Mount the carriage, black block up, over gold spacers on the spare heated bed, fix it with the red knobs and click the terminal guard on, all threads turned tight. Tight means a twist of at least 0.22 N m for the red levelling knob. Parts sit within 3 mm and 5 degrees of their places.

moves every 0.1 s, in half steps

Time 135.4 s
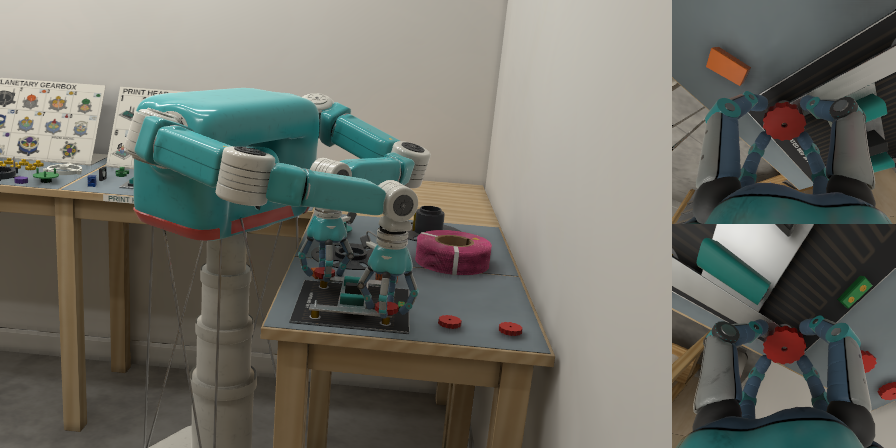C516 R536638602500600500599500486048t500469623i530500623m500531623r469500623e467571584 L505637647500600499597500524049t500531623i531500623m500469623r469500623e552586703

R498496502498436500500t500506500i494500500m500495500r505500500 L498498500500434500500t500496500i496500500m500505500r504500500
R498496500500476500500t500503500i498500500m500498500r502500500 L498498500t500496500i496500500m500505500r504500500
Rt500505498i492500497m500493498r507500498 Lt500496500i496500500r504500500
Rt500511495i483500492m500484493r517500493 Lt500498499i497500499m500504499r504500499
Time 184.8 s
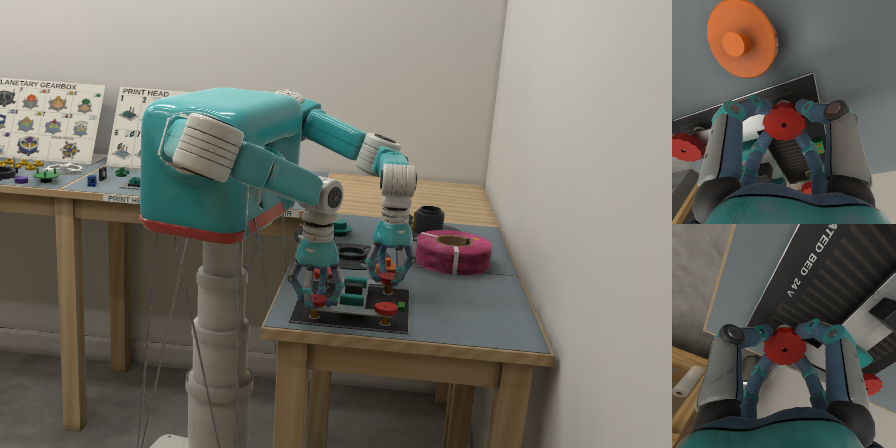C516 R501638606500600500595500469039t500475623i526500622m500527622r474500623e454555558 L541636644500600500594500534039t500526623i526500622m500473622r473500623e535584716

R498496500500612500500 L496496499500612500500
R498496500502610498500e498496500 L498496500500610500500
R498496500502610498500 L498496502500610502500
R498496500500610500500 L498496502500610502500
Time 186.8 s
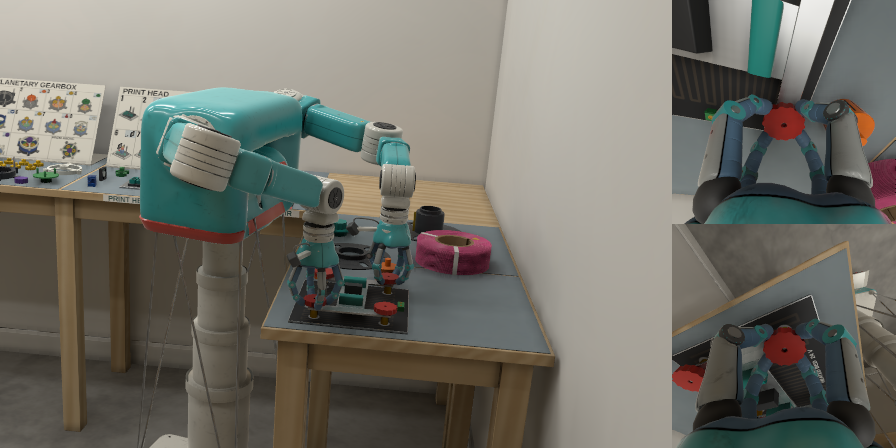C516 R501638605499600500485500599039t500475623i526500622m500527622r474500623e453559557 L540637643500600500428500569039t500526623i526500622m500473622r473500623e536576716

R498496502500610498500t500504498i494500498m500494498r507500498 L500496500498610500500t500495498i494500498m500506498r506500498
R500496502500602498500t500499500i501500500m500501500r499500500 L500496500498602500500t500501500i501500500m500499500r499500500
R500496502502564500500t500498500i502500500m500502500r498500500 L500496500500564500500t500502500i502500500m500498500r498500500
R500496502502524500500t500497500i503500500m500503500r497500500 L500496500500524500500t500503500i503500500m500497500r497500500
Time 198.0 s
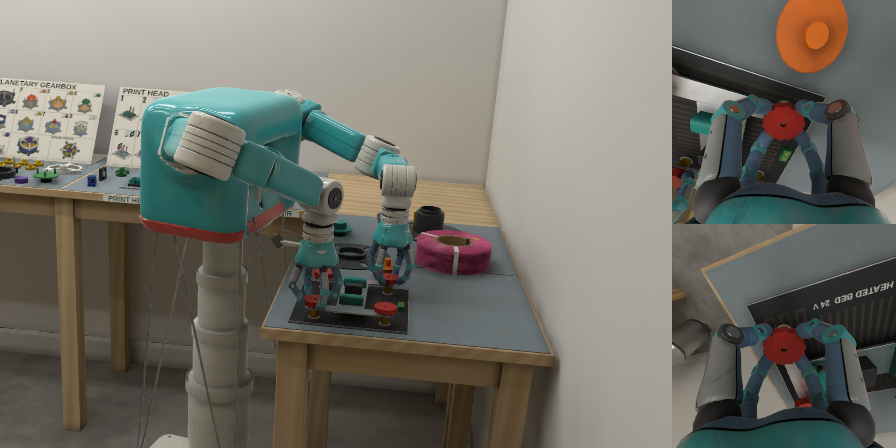C516 R501638605500600500596500528039t500474623i526500623m500527622r474500623e455554558 L540637643500600500562500579039t500526622i526500622m500473623r473500622e534586716

R498496500502604500500m500478490 L498496500500606500500t500484493i478500490
R500496500502606498500i478500490e498498500 L498496502500608500500
R498496500500606498500 L498496502500606500500
R498496502500608500500 L498496502500606500500
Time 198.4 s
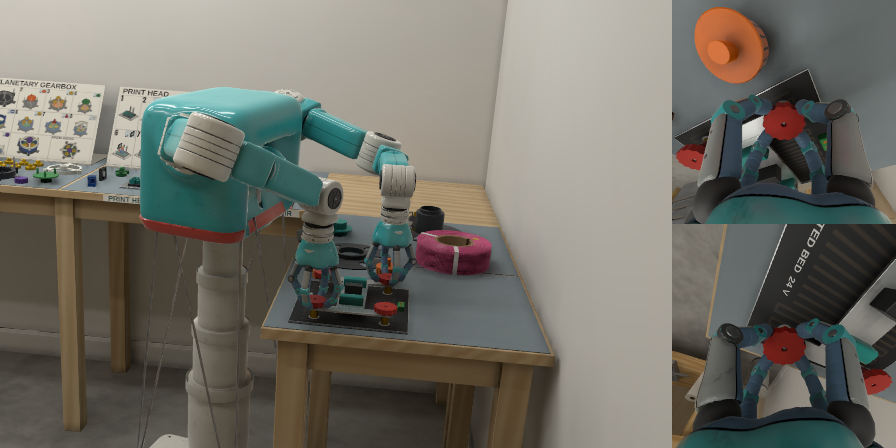C516 R501638605500600500592500460039t500474622i526500623m500526622r474500623e455554558 L541637643500600500598500520039t500526622i526500622m500473623r473500622e535583716

R500496500500608500500 L498496502500606500500
R500496500500606500500 L498496502500608500500
R498496500500604498500e498498500 L498496502500606502500
R498496500500606498500 L498496502500606502500
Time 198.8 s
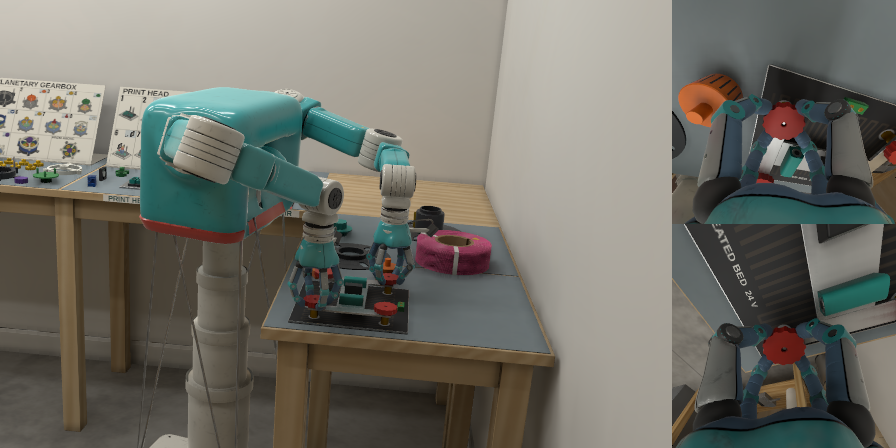C516 R501638606500600500526500404039t500474622i526500623m500526622r474500623e455555557 L541637643500600500577500436039t500526623i526500622m500473623r473500622e536581716

R498496500502606498500 L498496502500606500500
R498496500502608498500 L498496502500606500500e500500500
R498496500500608500500 L498496502500606500500
R498496500500606500500e504500503 L498496502500606500500
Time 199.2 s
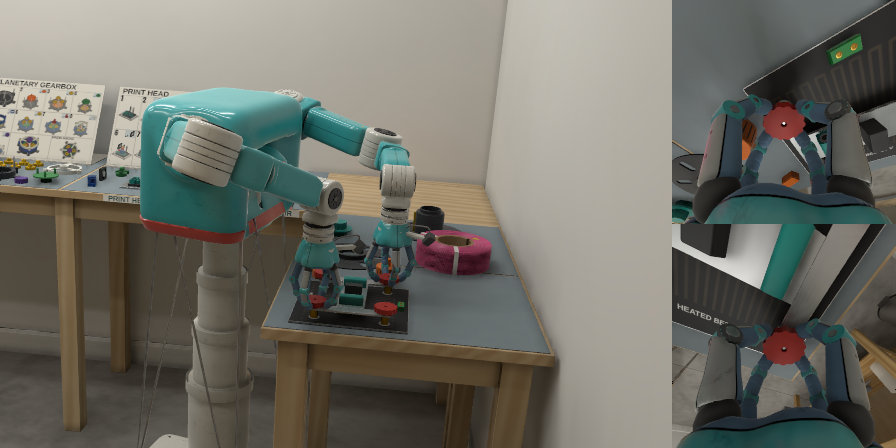C516 R501638606500600500449500414039t500474622i526500623m500526622r474500623e454557557 L541637643500600500508500400039t500526623i526500622m500473623r473500622e536580716

R498496500500604500500 L498496502500606500500
R498496500500606498500 L498496502500608500500
R498496500500606498500 L498496502500606500500
R498496500500608498500e498500500 L500496502500606500500
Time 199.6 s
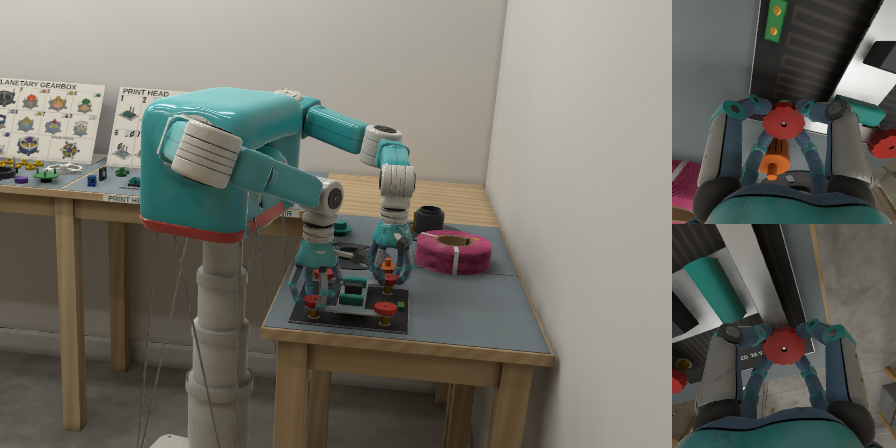C516 R501638606500600500403500476039t500474622i526500623m500526622r474500623e454557557 L540637643500600500434500425039t500526623i526500622m500473623r474500622e536578716

R498496500502606500500 L500496502500606500500
R498496500502606500500 L500496502500606500500
R498496500500608500500 L500496502500606500500
R498496500500606500500e500502500 L500496502500606500500
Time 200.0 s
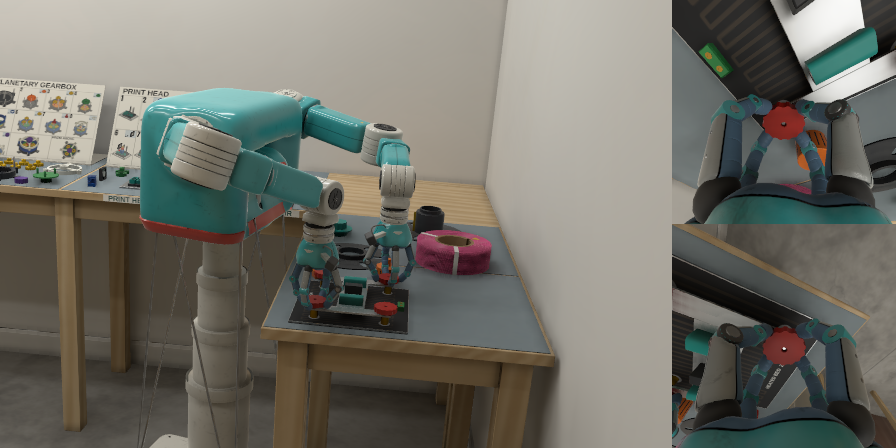C516 R501638605500600500411500545039t500474622i526500623m500526622r474500623e454558557 L540637643500600500401500485039t500526623i526500622m500473623r474500622e536577716

R498496500500606500500 L500496502500606500500
R498496500500606498500 L500496502500606500500
R498496502500606498500t500512495i483499493m499483493r518499493e500498500 L500496502500606500500t500488495i483500493m500518492r517500493
R498496502500606500500t500504499i494500498m500494498r506500498 L500496502500608500500t500496498i494500498m500507498r506500498e500500500
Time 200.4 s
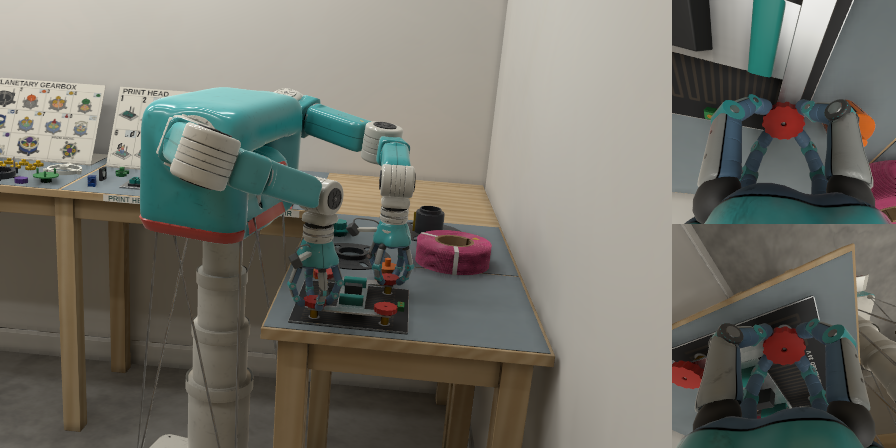C516 R501638605500600500479500598039t500474622i526500623m500527622r474500623e454558557 L540637643500600500426500568040t500526623i527500622m500473623r474500622e536576716

R498496502500600500500t500499500i501500500m500501500r499500500 L500496502500600500500t500501500i501500500m500499500r499500500
R498496502500564500500t500498500i502500500m500502500r498500500 L498496502500562500500t500502500i502500500m500498500r498500500
Rt500497500i503500500m500503500r497500500 L498496500500522500500t500503500i502500500m500497500r497500500
Rt500496500i504500500m500504500r497500500 L498498500500504500500t500504500i503500500m500497500r496500500
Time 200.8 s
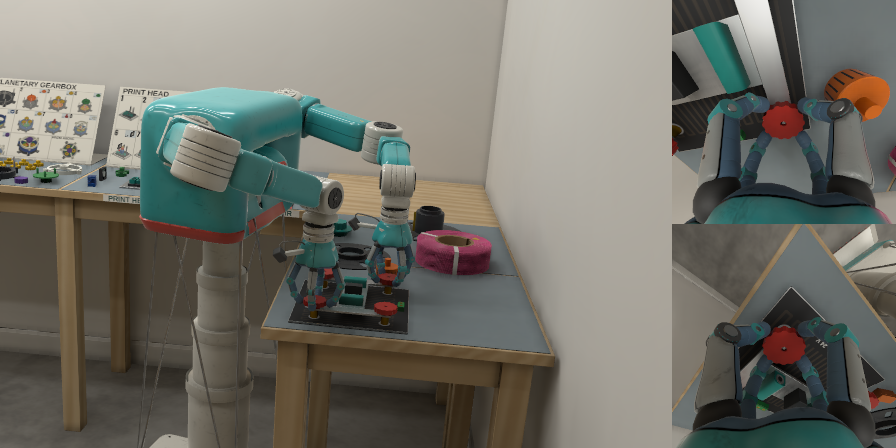C516 R501638606500600499517501599045t500471623i529500623m500530623r471500623e454559557 L541637643500600500457500590046t500529623i530500623m500470623r471500623e536576716

Rt500496500i504500500r495500500 Li503500500m500497500
Rt500497500m500503500r496500500 Li502500500
R498496500500492500500i502500500 L498496502500492500500t500502500i502500500m500498500r498500500
R498496500500456500500t500499500 L498496502500456500500
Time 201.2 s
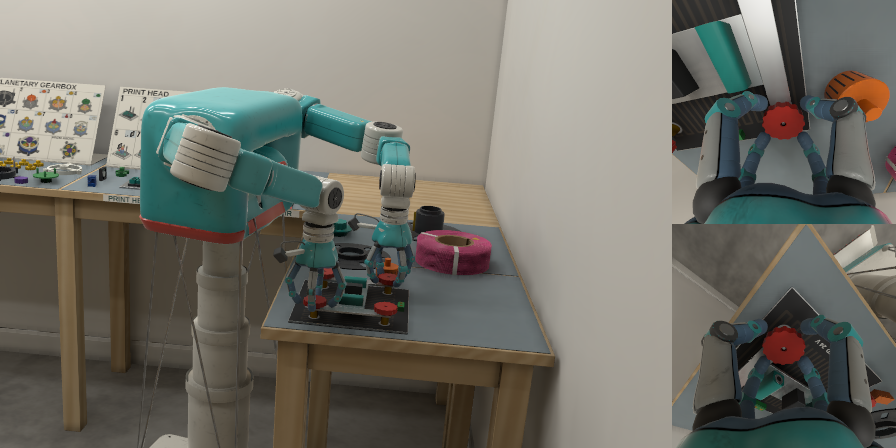C516 R501638605500600500510500600052t500467623i533500623m500533623r467500623e454559557 L540637644500600500451500587052t500533623i532500623m500467623r468500623e536576716

R500498500500416500500 L498498500500416500500
R500498502500398500500e502492500 L498498500500398500500
R498498502500396500500 L500498500500396500500
R498496500498394500500 L500496502500394498500
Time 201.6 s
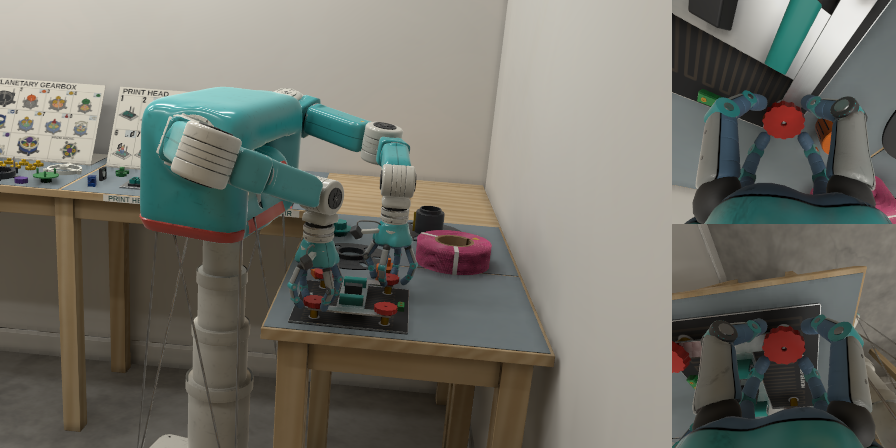C516 R501638606500600500439500579053t500467623i533500623m500533623r466500623e454558557 L541637644500600500404500530053t500533623i533500623m500467623r467500623e536576716

R498498500498394500500 L498498502500396498500e500510500
R498498500498394500500 L498496500500396500500
R500496502500394500500 L498498500500394500500
R500496502500396500500e504492503 L500496500500394498500
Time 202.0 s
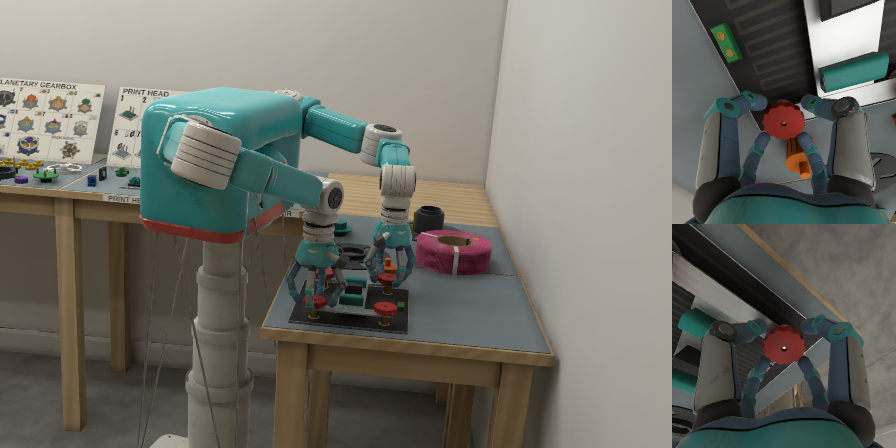C516 R501638606500600500402500522053t500467623i533500623m500533623r466500623e454558557 L540637643500600500407500462053t500533623i533500623m500467623r467500623e536578716

R498498500498394500500 L498496502500392498500
R498498500498392500500 L498496502500394500500
R498498502500394500500 L500498500500394500500
R498496500500394500500 L500498500500394498500
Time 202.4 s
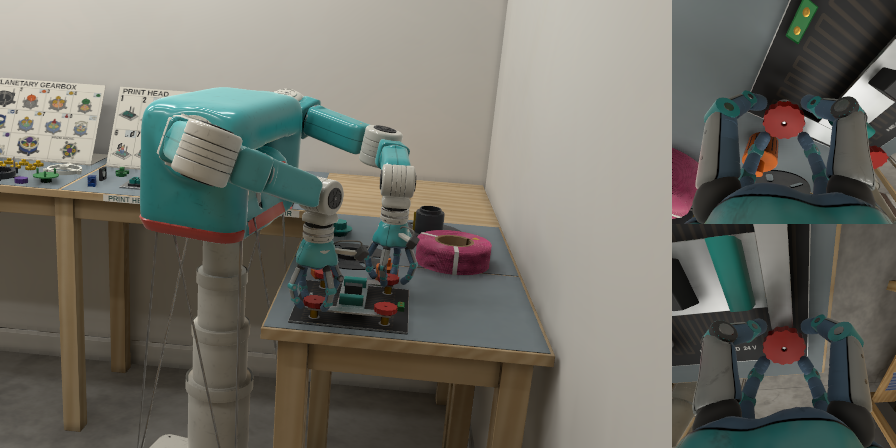C516 R501638606500600500422500437053t500467623i533500623m500533623r466500623e454557557 L541637643500600500472500404053t500533623i533500623m500467623r467500623e536578716

R498496500498394500500e504492503 L498498502500394498500e499512504
R498498502498394500500 L498498502500394500500
R500498502500394500500 L498498502500394500500
R500498500500394502500 L498496500500394498500
